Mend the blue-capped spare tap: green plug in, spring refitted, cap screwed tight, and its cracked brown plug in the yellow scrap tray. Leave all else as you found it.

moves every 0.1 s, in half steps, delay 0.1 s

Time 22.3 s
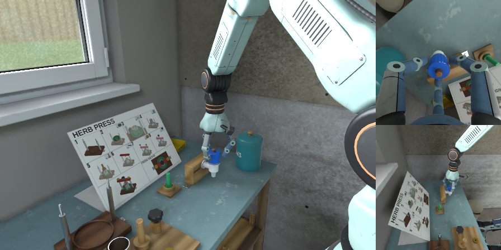C521 R519599438500600500402500519050t500467646i529516646m471517646e540473383

R500500500500612500500
R500500500500612500500
R500502500501610498500
R500500500501610498500
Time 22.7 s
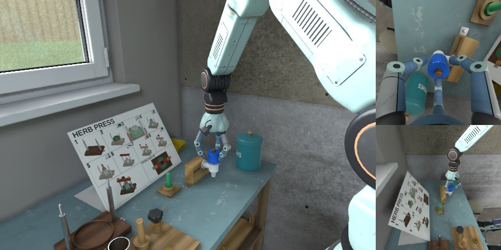C521 R519599438500600500448500585050t500467646i529516646m471517646e540473383

R500500500500612500500
R500500500500612500500
R500500500500612500500
R500500500501612498500
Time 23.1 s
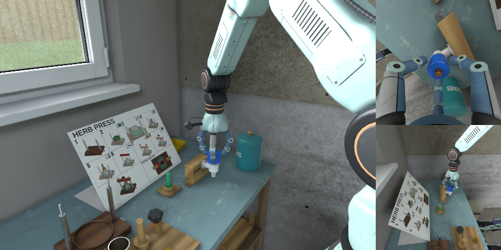C521 R519599438500600500528500596050t500467646i529516646m471517646e540473383

R500500500501610498500
R500500500501610498500
R500500500500612500500
R500500500500612500500
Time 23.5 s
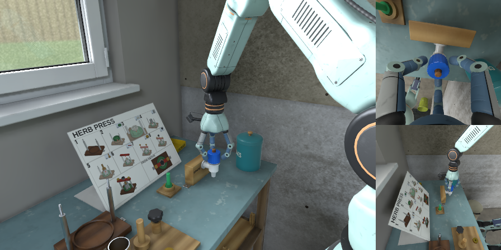C521 R519599438500600500590500544050t500467646i529516646m471517646e540473383

R500502500501610498500
R500500500501612498500
R500500500501612498500
R500500500500612500500
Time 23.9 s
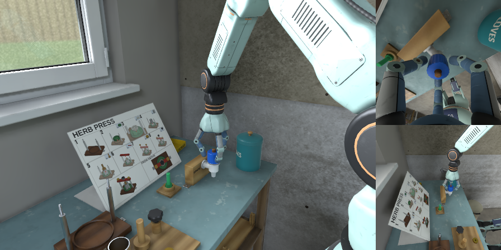C521 R519599438500600500593500462050t500467646i529516646m471517646e540473383

R500500500500590500500
R500500500501546498500
R500500500501512498500
hold
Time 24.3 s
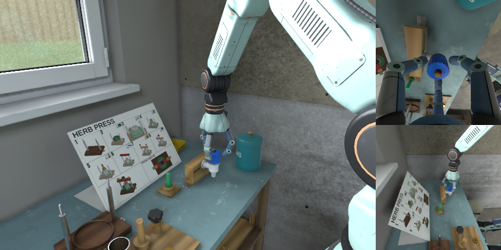C521 R519599439500600500553500415050t500467646i529516646m471517646e540473383

hold
Rt500505500i496498500m504498500
hold
hold
Rt500505500i496498500m504498500
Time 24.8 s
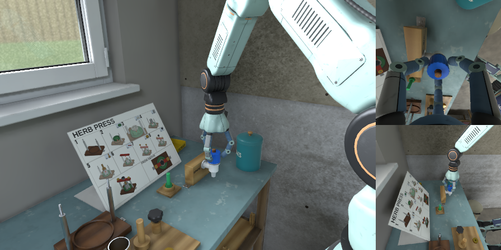C521 R519599438500600500553500415043t500471646i526515646m474515646e540473383

Rt500499500m504498500
Rt500499500i496498500m499500500
Rt500507497i493496497m507496497
Rt500515495i484491493m516490493
Rt500521491i476486487m525486487
Rt500520492
R500500500499480502500
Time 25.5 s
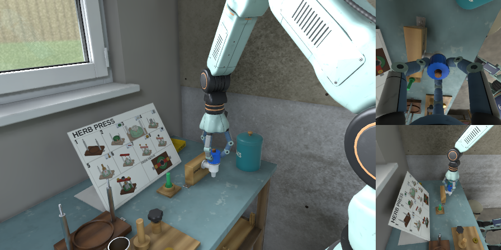C521 R519599439500600500553500415037t500473646i522513646m477514646e540473383

R500500500499436502500
R500498500500402500500m523487488
R500498500500390500500
R500498500499388502500
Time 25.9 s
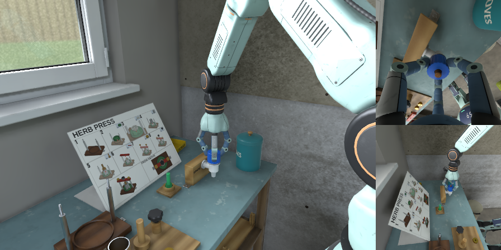C521 R519599439500600500588500453037t500473646i522514646m477513646e540473383

R500498500499390502500
R500498500500390500500
R501498498500388500500
R501498498499388502500
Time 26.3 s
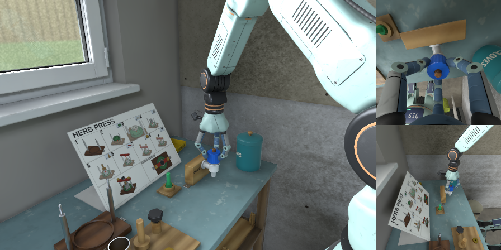C521 R519599439500600500594500534037t500473646i522514646m477513646e540473383

R500498500499388502500
R500498500499388502500
R500498500500388500500
R502498501500390500500
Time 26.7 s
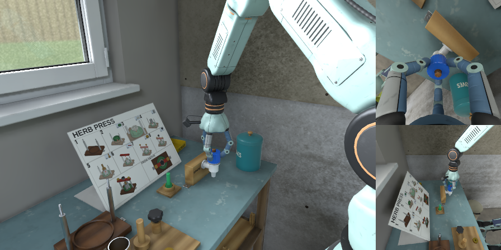C521 R519599439500600500537500593037t500473646i522514646m477513646e540473383

R502498501500388500500
R500498500499388502500
R500498500499388502500
R502498501500388500500
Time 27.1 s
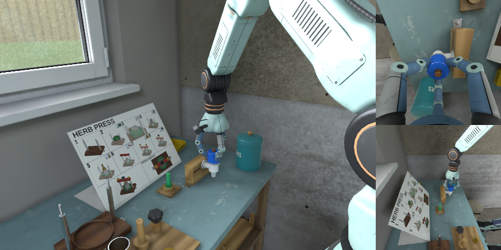C521 R519599438499600500457500590037t500473646i522514646m477513646e540472383

R502498501500388500500i478485488m523489488
R500498500500388500500
R502498501500390500500
R500496500500388500500
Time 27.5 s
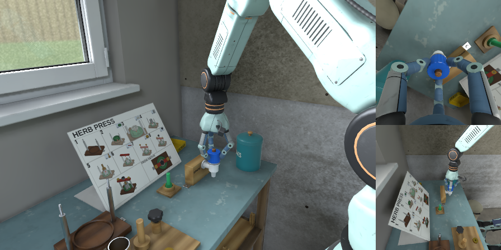C521 R519598438500600500404500528037t500473646i523513646m478514646e540472383

R500498500500390500500
R500500500500390500500i476488487m522486488
R500500500500388500500
R500498500500388500500
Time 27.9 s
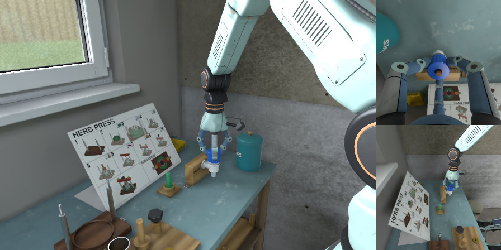C521 R519598439500600500415500448037t500473646i523512646m478515646e540472383

R500498500500388500500m521485488
R500500500499388502500
R500500500499390502500
R500500500500410500500
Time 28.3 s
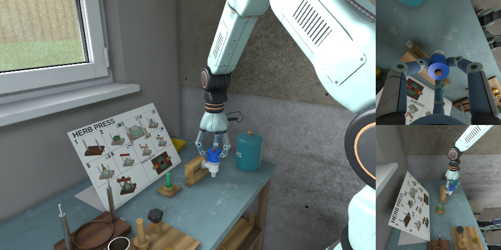C521 R519598439500600500482500402037t500473646i523513646m478514646e540472383

R500498500500454500500
hold
Ri476489488
hold
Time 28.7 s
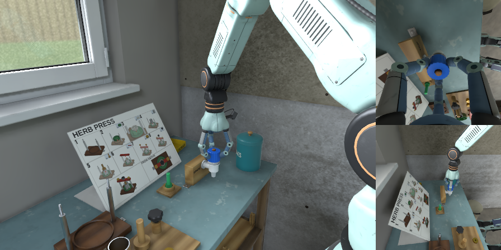C521 R519598439500600500513500401037t500473646i523513646m478514646e540472383

R500490500
R500468500
R500450500
R501442498
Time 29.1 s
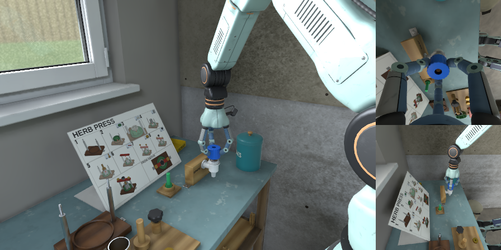C521 R519593439500600500513500401037t500473646i521515646m477513646e541471381

R496450491i479483488m522489490
R487468474i481480488m521491491
R476490452i482478488m521492491
R467510431
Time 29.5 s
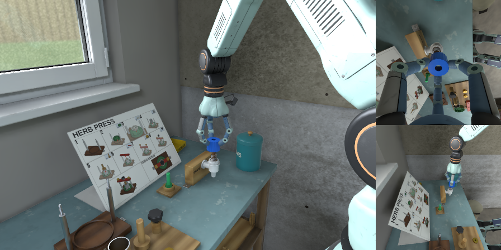C521 R517584435500600500513500401036t500473646i520518646m479511645e542465375

R461530421
R461548421t500515494i486482491m513495495
R467566431i487482492m511496496
R476580448t500517493i483480489m513495494
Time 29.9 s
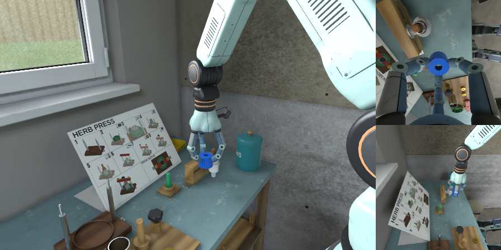C521 R509592418500600500513500401036t500472646i523516646m480512645e539463370

R485586466500500500500t500519492i479480487m515493493
R492580482t501521491i477479485m516491492
R498566492i478479486
R499552497
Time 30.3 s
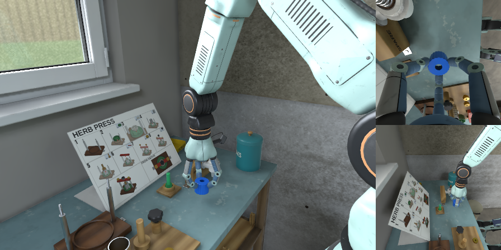C521 R506610412500600500513500401036t500472646i524515646m482512645e531471375

R500534500
R500516500t501516494i484482491m508496497
Rt501515494i485483491m506497497
Rt501515494m506497498
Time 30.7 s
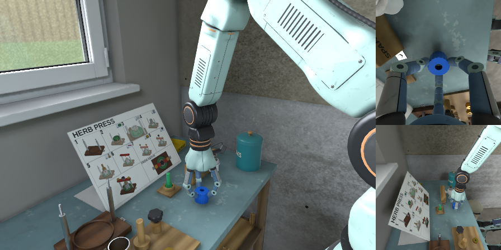C521 R506616411500600500513500401037t500472646i525515647m481513645e528476379

Rt501516494i482481490
R500502500
R500506500
R500510500
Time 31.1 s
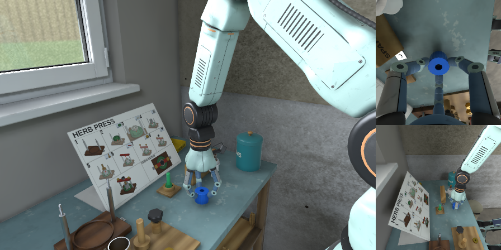C521 R506617411500600500513500401037t500472646i525515647m481513645e528476379

R500500500t501517493i481480488m507496497
Rt501518492i480479487m508495496
Rt501518493
Rt501518493i481480488m508495497
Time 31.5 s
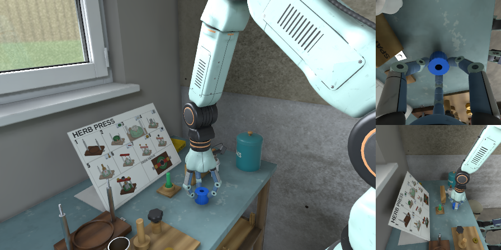C521 R506617411500600500513500401037t500472646i524515646m481513645e528476379

Rt501517493i483480489m507496497
hold
Rt501515494i483483490m506496497
Rt500507498i493492497m503498499
Rt500499500i501500500m499500500
Rt500497500i502501500m498502500
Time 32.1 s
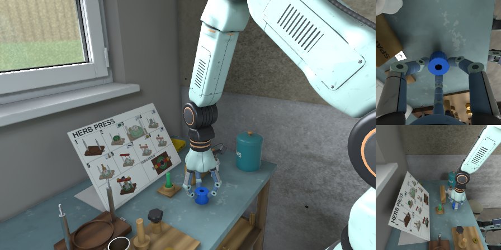C521 R506617411500600500513500401038t500472646i525515646m480513645e528476379

Rt500496500i504502500m496503500
Rt500494500i506502500m491505501
Rt500494500
Rt500497500i502501500m493502501
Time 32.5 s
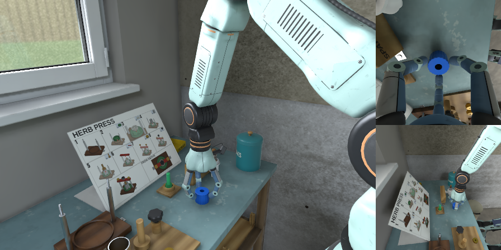C521 R506617411500600500513500401050t500466647i530518647m475516646e528476379

R500498500
R500480500
R500458500
R501432503500504500500i500499500
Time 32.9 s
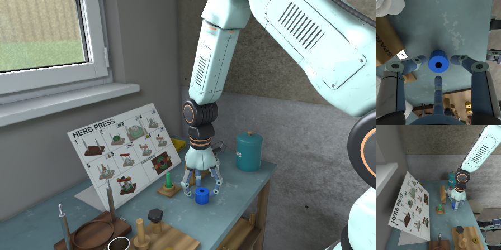C521 R506614411500600500513500401055t500464647i531518647m470517646e528475378

R503412506500506500500
R509406517500510500500
R514412528498514499500
R520430546498516499500
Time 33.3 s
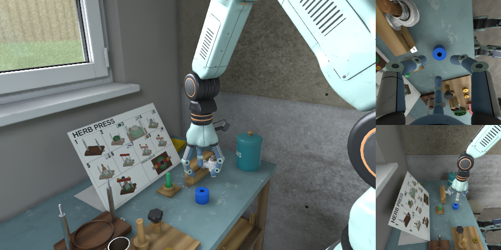C521 R508596414500600500507501400055t500464647i531518647m470517646e535465370

R528452561500514500500
R534478574500514500500
R537496578500514500500
R533510571501510498500
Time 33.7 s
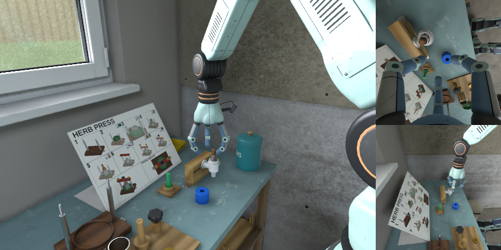C521 R514587428499600500496500400055t500464647i531518647m470517646e541462371

R528520557501508498500
R517534535
R507544516500502500500
R502546505
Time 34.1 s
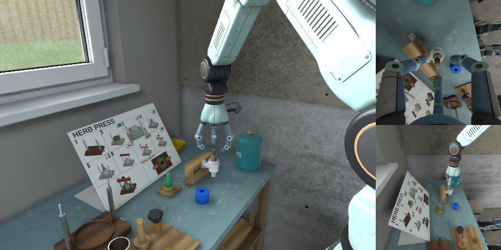C521 R519592438500600500491500400055t500464647i531518647m470517646e541469379

R499542502
R500528500
hold
hold
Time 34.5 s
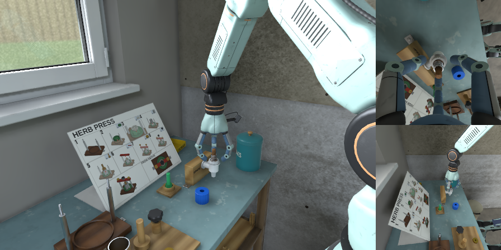C521 R519600439500600500491500400055t500464647i531518647m470517646e540473384

hold
Rt500504500i497498500m503498500
Rt500512500i489494500m510494500
Rt500512500m510494500
Rt500512500i489494500m510494500
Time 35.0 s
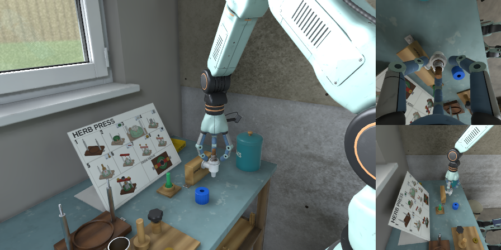C521 R519599439500600500491500400042t500471647i526515647m475514647e540473383

Rt500511500i490494500m510494500
Rt500504499i495497498m504497498
Rt500502500i497499500m502499500
Rt500502499i497498499m503499499
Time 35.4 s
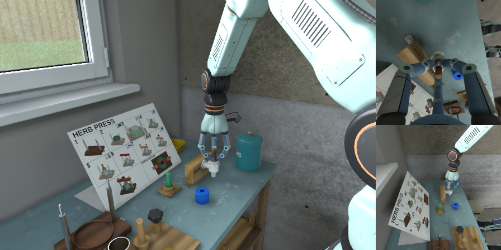C521 R519599439500600500491500400020t500482646i516509646m484509646e540473383

Rt500507498i493496497m508496497
Rt500510496i488493494m512493494
Ri488493494m512493494
R500482500
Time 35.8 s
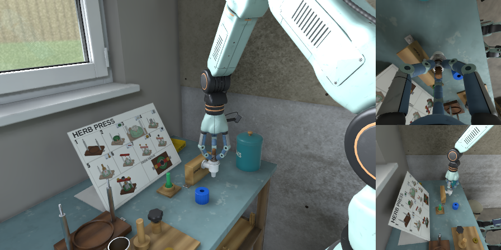C521 R519599439500600500491500400016t500484646i514508646m486508646e540473383

R500458500
R499444497
R497444496500498500500
R485464485500494500500
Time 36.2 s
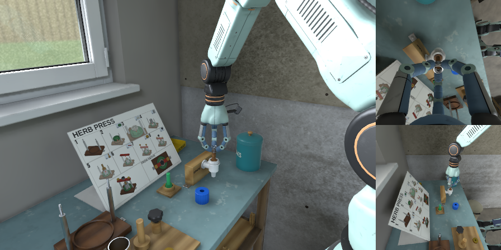C521 R519590438500600500491500400016t500484646i514508646m486508646e541469380

R471488470500488500500
R455514454500480500500
R445536442500472500500
R442546440500466500500
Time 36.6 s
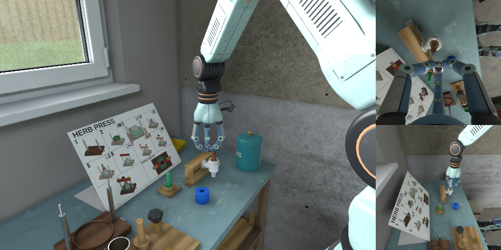C521 R512590431500600500502500400016t500484646i514508646m486508646e540466375

R444548441500464500500
R445548442499464502500
R447546443499462502500
R446546440500462500500
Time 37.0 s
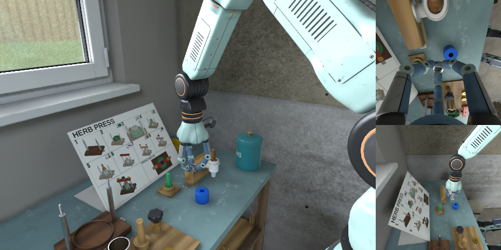C521 R499600417500600500529500404016t500484646i514508646m486508646e532469374

R445548442500466500500
R450550447499470502500
R457548453499476502500
R472544468500484500500
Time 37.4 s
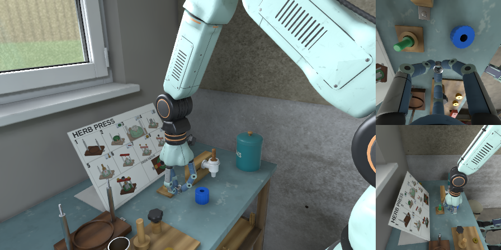C521 R488611405500600500552500414016t500484646i513508646m486508646e523474372

R484540484500490500500
R492526493
hold
hold
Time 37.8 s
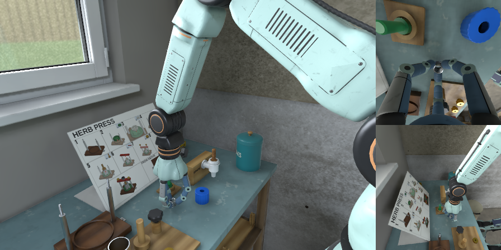C521 R485618402500600500557500418016t500484646i513508646m486508646e517480373

hold
R500504500
R500508500t500509496i490494495m512495495
R500512500
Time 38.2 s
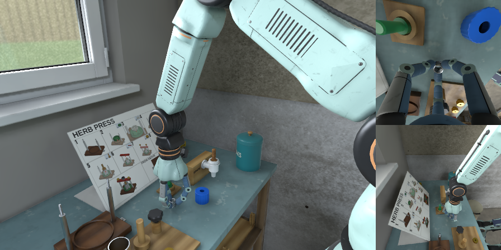C521 R485618402500600500557500418016t500484646i513508646m486508646e517480373

R500512500
R500510500
R500508500
hold
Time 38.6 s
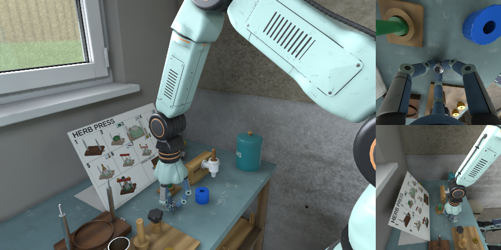C521 R485621402500600500557500418016t500484646i514508646m486508646e516482374

hold
hold
R500502500
R500504500
R500506500
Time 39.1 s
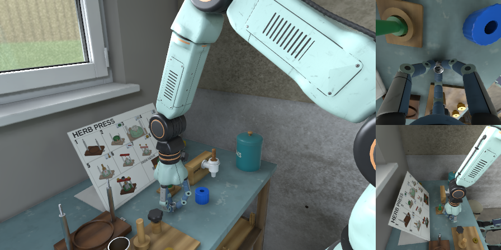C521 R485621402500600500557500418016t500484646i514508646m486508646e516482374

R500500500
hold
hold
hold
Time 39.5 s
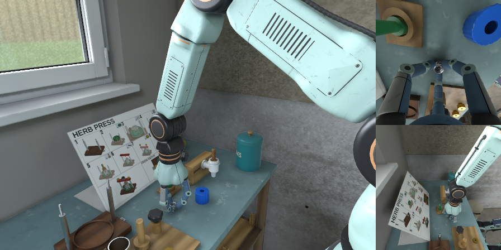C521 R485621402500600500557500418016t500485646i514508646m486508646e516482374

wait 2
Rt500505498i494496497m507496496
Rt500501500i499499500m501499500
Rt500498500i501501500m499501500
Rt500496500i503502500m497502500
Rt500496500i504502500m496502500
Rt500497500i503502500m497502500
Rt500498500i503501500
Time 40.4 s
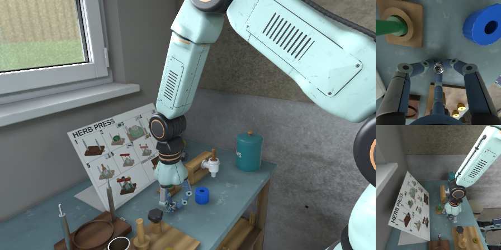C521 R485621402500600500557500418023t500481646i517510646m483510646e516482374

Rt500498500i502501500m498501500
R500490500
R500468500
R503442502500504500500t500499500
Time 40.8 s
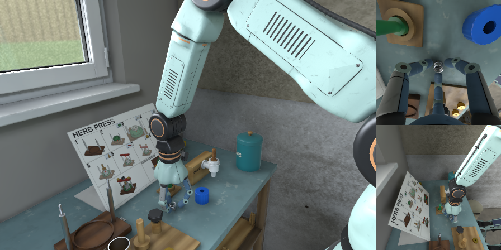C521 R485620402500600500557500418029t500478646i519511646m480511647e516482374

R510418508500514500500
R519410520500524500500
R532416536500530500500
R545434550498534499500
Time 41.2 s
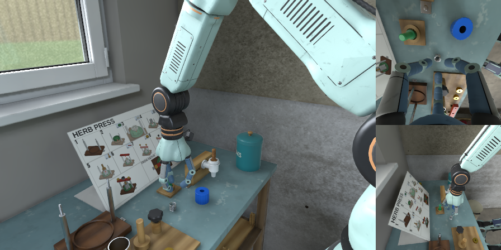C521 R488602405500600501546501411029t500477646i520511646m480512647e524471369

R557456562498536499500
R563470567500538500500
R565476568500538500500
R563478567501536498500
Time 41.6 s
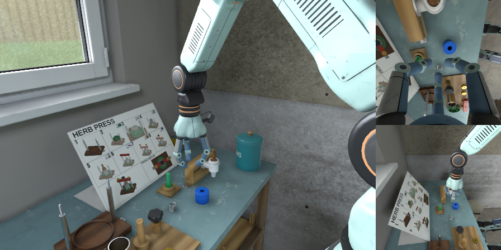C521 R501593418499600500520500402029t500477646i520511646m480512647e533466370

R564480570501534498500
R561484564501528498500
R552490554500522500500
R540504543500516500500
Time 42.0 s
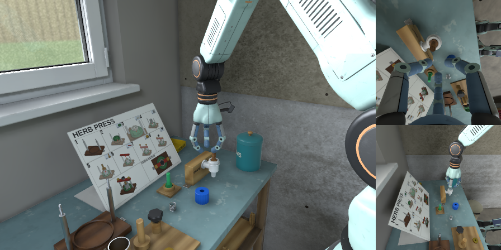C521 R514588433500600500496500400029t500477646i520511646m480512647e540466375

R526524528501508498500
R513538514501504498500
R504542505
R502536501
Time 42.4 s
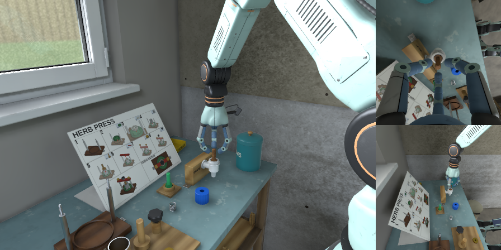C521 R519594438500600500490500400029t500477646i520511646m480512647e541470380

R500520500
hold
hold
Rt500503500i497498500m503498500
Rt500504500i496498500m504498500
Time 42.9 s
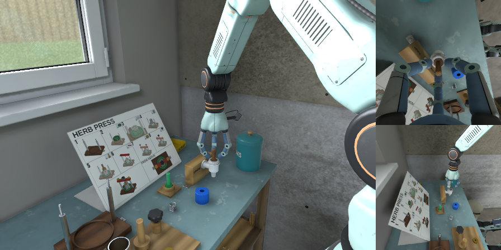C521 R519598439500600500490500400029t500477646i520511646m480512647e540472383

Ri496498500m504498500
Rt500504500i496497500m504497500
Rt500504500i496497500m504497500
Rt500504500i496497500m504497500
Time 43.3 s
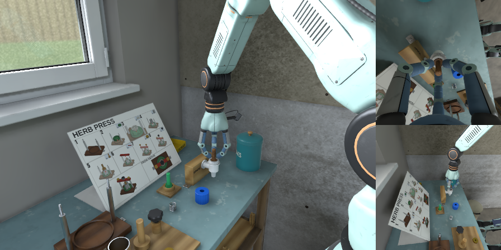C521 R519598439500600500490500400019t500482646i515509647m485509647e540472382

Rt500504500i495498500m505498500
Rt500504501i495498500m505498500
Rt500504501i495498500m505498500
Ri500500499m501500499
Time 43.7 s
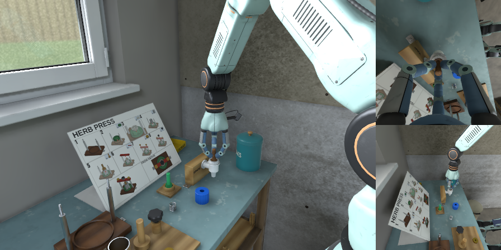C521 R519598439500600500490500400010t500487647i511506647m489507647e540472382

Rt500503498i494497497m506497497
Rt500506496i490494494m510494494
Rt500509494i486492492m514492492
R500484500
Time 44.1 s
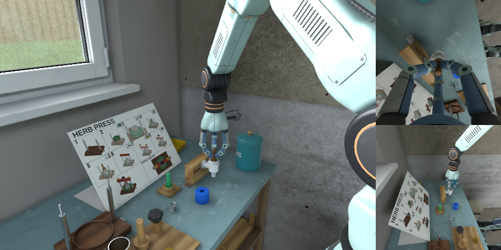C521 R519598439500600500490500400008t500488647i510506647m489506647e540472382

R500464500
R496454507502502501500
R490456517503506504500
R480464539504516505500
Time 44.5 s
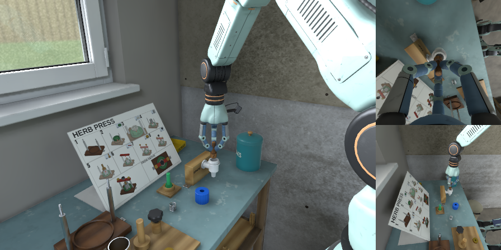C521 R518590439499600501489501401007t500488646i510506647m490506647e541469380

R469474560507526508500
R459494573508532514500
R456516579509536517500
R455536580509538517500
